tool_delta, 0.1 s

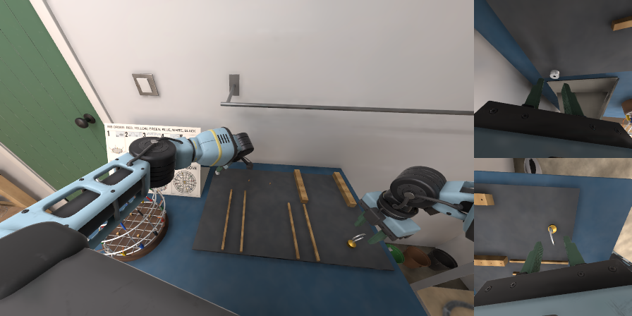R 387 472 221, 0 100 0, 18 0 -98, 42. L -72 515 548, -44 84 32, -57 1 -82, 36. Base. Head 18 40. Camera 584, 0 64 77, 100 0 0

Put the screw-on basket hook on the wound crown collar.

R501498535500500500500 L500502522500500500500 B500500500 E500500
